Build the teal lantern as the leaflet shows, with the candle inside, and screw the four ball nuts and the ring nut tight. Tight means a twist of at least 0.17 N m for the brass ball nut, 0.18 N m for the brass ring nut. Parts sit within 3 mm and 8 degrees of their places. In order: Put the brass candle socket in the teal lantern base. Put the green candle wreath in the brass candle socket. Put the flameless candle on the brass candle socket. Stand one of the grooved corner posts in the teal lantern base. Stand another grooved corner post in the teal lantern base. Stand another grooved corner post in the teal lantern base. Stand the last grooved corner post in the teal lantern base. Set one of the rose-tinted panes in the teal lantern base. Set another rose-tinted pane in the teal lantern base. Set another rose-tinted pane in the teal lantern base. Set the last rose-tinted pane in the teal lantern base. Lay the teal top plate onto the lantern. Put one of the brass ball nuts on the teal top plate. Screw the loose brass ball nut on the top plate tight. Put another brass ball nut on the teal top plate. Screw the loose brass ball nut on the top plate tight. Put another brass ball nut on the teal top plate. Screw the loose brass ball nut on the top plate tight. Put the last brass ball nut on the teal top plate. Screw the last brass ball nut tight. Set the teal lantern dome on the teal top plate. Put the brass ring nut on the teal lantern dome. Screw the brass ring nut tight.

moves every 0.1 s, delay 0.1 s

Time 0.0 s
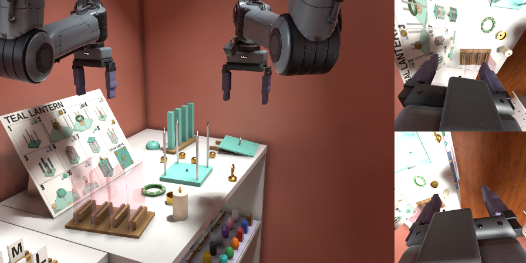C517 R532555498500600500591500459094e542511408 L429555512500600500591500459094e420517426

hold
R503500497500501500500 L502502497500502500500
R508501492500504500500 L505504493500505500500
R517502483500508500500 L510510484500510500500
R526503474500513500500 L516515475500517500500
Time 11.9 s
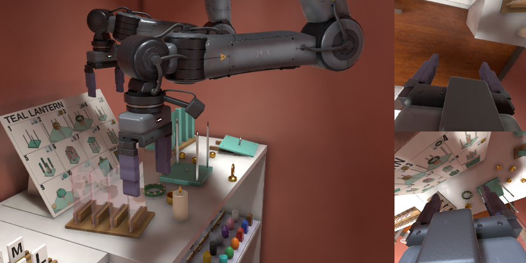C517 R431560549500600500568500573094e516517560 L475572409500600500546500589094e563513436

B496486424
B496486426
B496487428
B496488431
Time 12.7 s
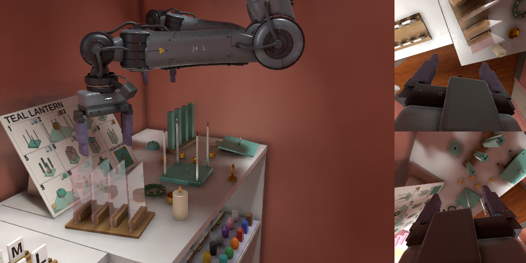C517 R468560598500600500593500537094e550517572 L448572453500600500579500561094e538513440

B497490447
B497491451
B498492454
B498492458
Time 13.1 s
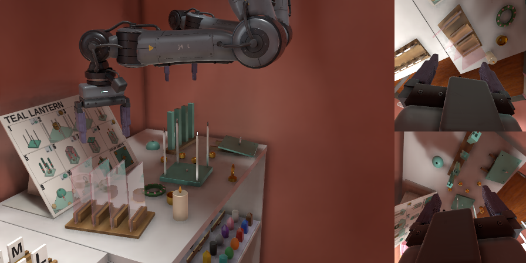C517 R486560612500600500598500521094e564517572 L444572471500600500588500547094e530513444

B498493462
B498494467
B499495471
B499495475
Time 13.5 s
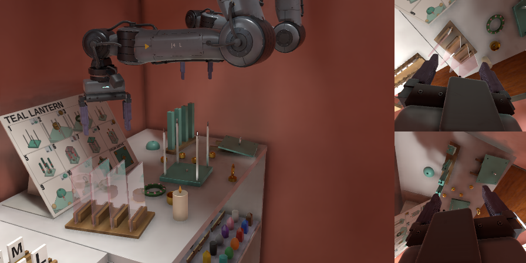C517 R500560619500600500600500510094e574517571 L442572485500600500593500537094e525513448

B499496480
B499497485
B500498489
B500499493
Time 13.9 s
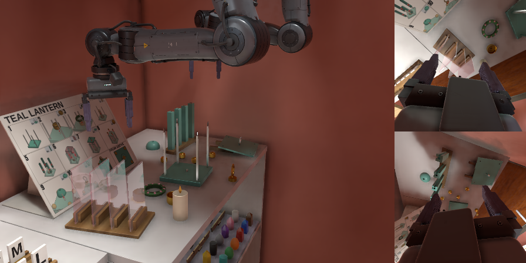C517 R508560622500600500600500504094e579517570 L442572491500600500595500532094e522513450

hold
hold
hold
hold
L506503501500500500474
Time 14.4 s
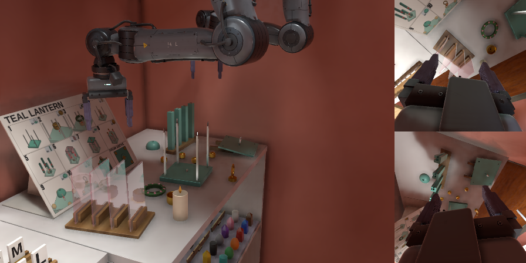C517 R509560623500600500600500503094e580517570 L442571492500600500595500531094e521513451

L515506502
L528512504500501500500
L539517505
L546521506500501500500
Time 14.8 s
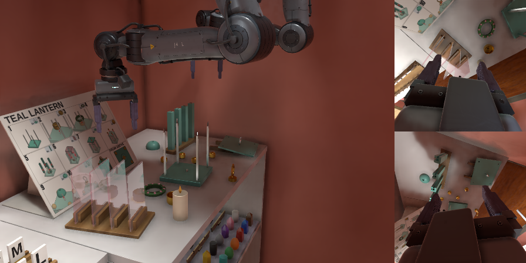C517 R509560623500600500600500503094e580517570 L448574494500600500595500530074e525511448

L549523507
L548526507500501500500
L545530507
L537539506501501500500
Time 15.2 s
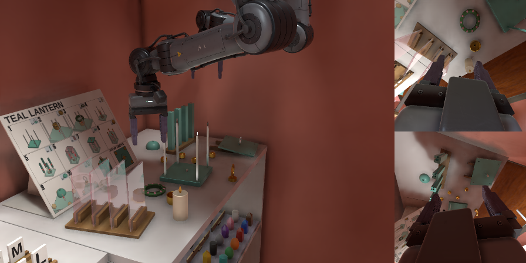C517 R509560623500600500600500503094e580517570 L467583496500600500596500529068e531505437

L528546504e515499517
L518547503500501500500e509504522
L509543502500501500500
L504532501
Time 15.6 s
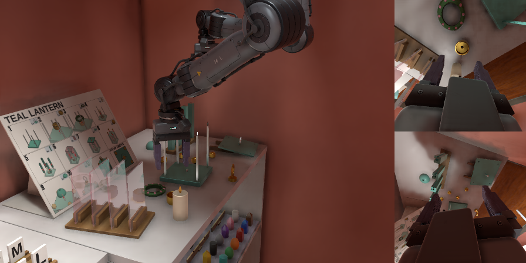C517 R509560623500600500600500503094e580517570 L483604499500600500596500528068e536504442

L501519500
L500508500
hold
hold
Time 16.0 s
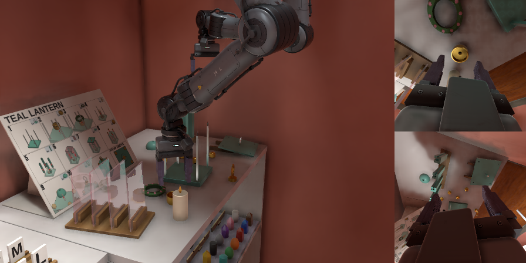C517 R509560623500600500600500503094e580517570 L484614499500600500596500527068e535506447

hold
hold
L500508499
L499516500
L499524501
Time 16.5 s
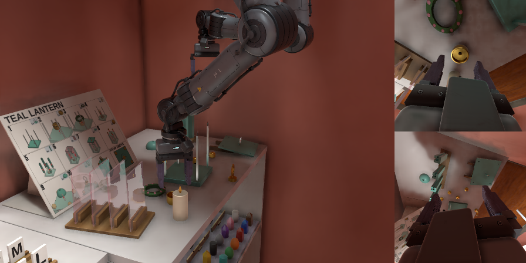C517 R509560623500600500600500503094e580517570 L484617499500600500596500527068e534507447

L500529501
L500524500
L500515500500500500468
L501508500
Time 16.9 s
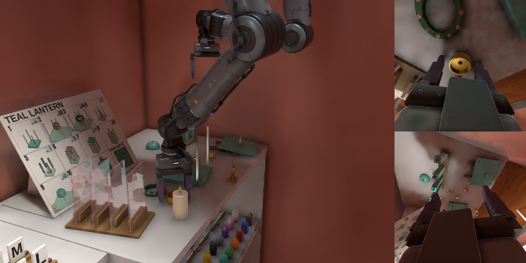C517 R509560623500600500600500503094e580517570 L483628499500600500596500527068e530510452

L500503500
hold
hold
hold
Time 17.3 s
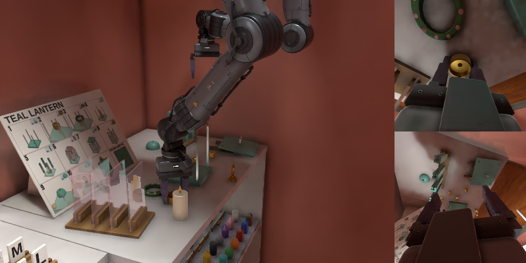C517 R509560623500600500600500503094e580517570 L483629499500600500596500527046e529511453

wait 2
L500492500
L500483500
L500470500
L500457501
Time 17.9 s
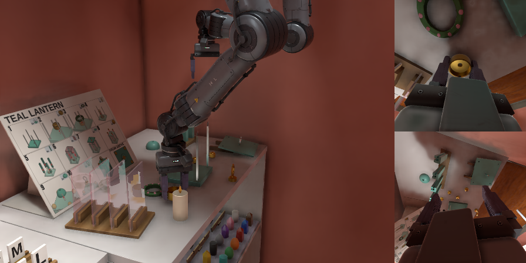C517 R509560623500600500600500503094e580517570 L483624499500600500596500527046e531509452

L501450505500502500500e512489480
L502448511500505500500
L503450523500510500500
L504454532500515500500
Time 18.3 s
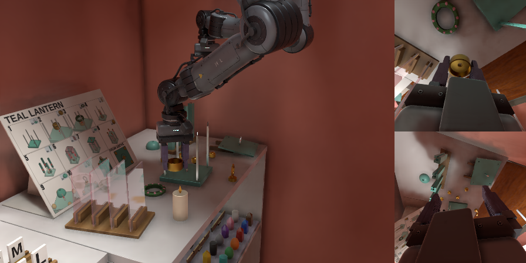C517 R509560623500600500600500503094e580517570 L484601503500600500598500522046e535505442

L506460540500517499500
L508466544500518499500
L509474548499518500500
L509482550499518500500
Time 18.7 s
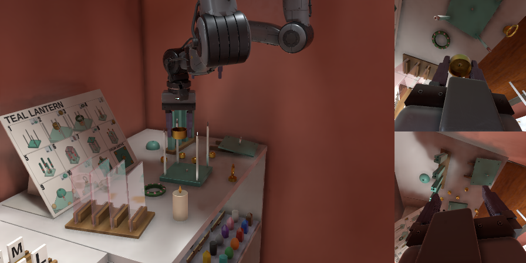C517 R509560623500600500600500503094e580517570 L487584521500600501600500495046e511511436

L508491551500517499500
L509496548500515499500
L506498535500511500500
L502499521501507500500
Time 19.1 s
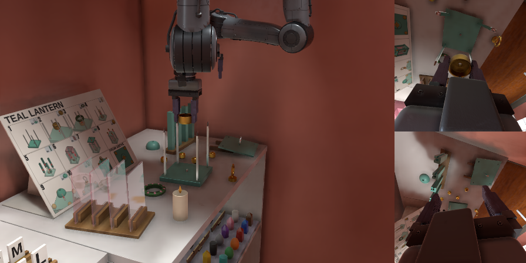C517 R509560623500600500600500503094e580517570 L491581540500600499596500474046e497517453

L501500509501503500500
L501500502
hold
hold
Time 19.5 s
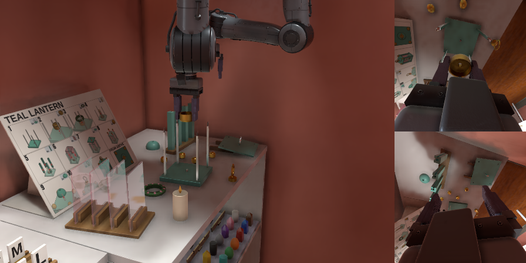C517 R509560623500600500600500503094e580517570 L491581545500600500595500468046e497517458

L500507500
L500516500
L500528500
L499539500
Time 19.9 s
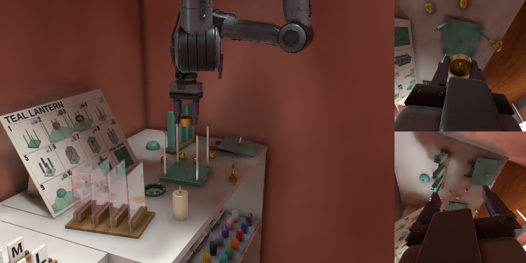C517 R509560623500600500600500503094e580517570 L491586545500600500595500468046e500517458

L500545500
L500547500
L500546499
L500544500
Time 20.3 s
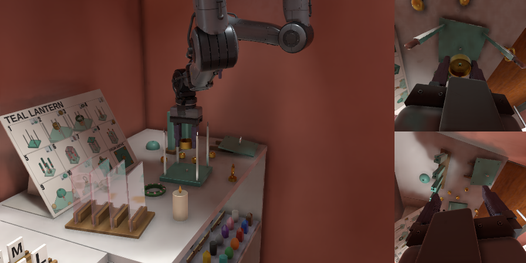C517 R509560623500600500600500503094e580517570 L491606545500600500595500468046e509517464

L500535500
L500524500e503498515
L500517500e502498512
L499513501
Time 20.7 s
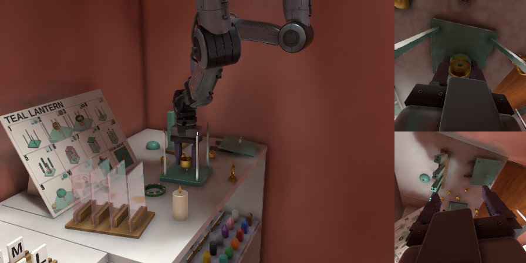C517 R509560623500600500600500503094e580517570 L491620545500600500595500468046e511517472

L499510500
L500508499
L500505499
L500502499
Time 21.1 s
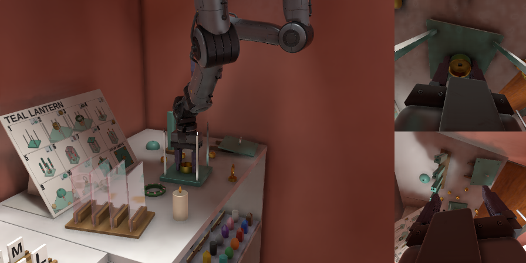C517 R509560623500600500600500503094e580517570 L491625545500600500595500468046e510516475

hold
hold
L500501499500500500516
hold
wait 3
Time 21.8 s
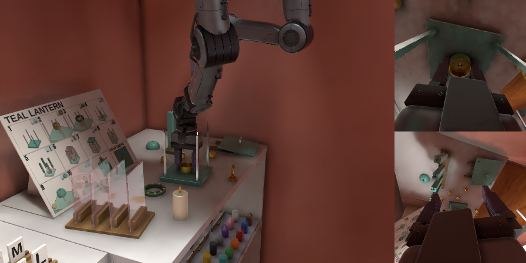C517 R509560623500600500600500503094e580517570 L491625545500600500595500468054e510516475

hold
L500499501
hold
hold
hold
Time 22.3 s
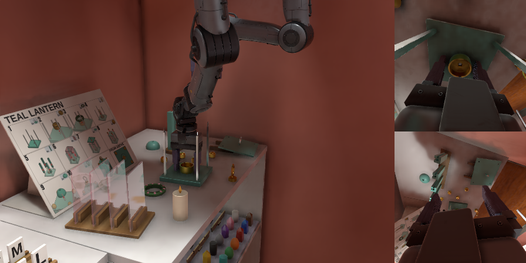C517 R509560623500600500600500503094e580517570 L491625545500600500595500468062e510516475

L500492500
L500480500
L499465500
L499451500
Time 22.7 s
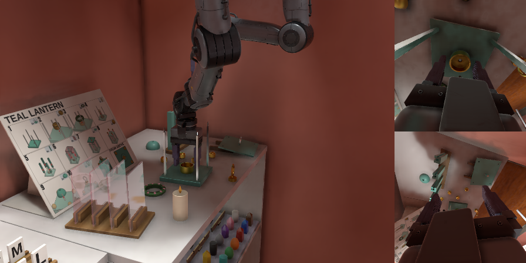C517 R509560623500600500600500503094e580517570 L491619545500600500595500468062e511516472

L500443500
L500439500
L499439500
L496443496499500500532
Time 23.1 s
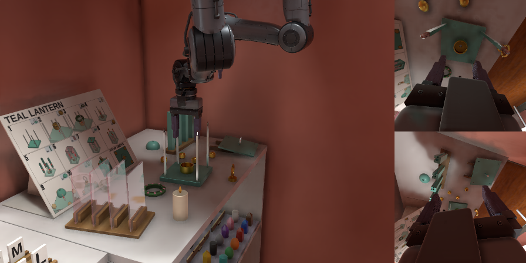C517 R509560623500600500600500503094e580517570 L491593545500600501595500468062e507517461

L485461481499502500500
L472481466499503500500
L465496457499504499500
L461505456500504499500
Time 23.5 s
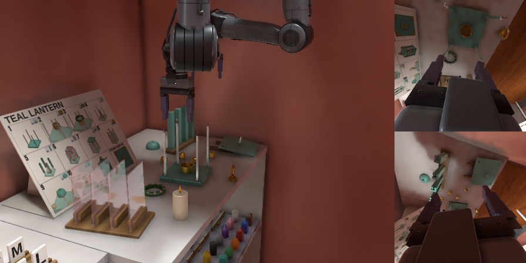C517 R509560623500600500600500503094e580517570 L484579537500600500594500465072e497516450

L462514457500504500500
L466523461500503501500
L479540475500502501500
L492555490e522502526
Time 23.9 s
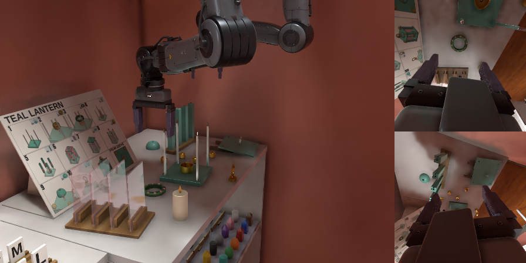C517 R509560623500600500600500503094e580517570 L467586516501600500592500460094e514512443

L498559499e511504530
L500554500e502504526
L500540500e497504519
L501525501
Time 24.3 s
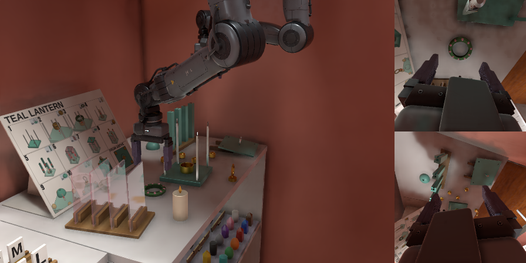C517 R509560623500600500600500503094e580517570 L467611515501600500591499459094e520514455

L500511501
L500503500
hold
hold
L500507500
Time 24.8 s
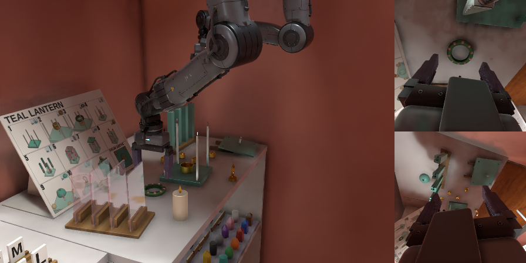C517 R509560623500600500600500503094e580517570 L467615515500600500591500459094e519514458

L500515500
L500523501
L500528500
L500523500
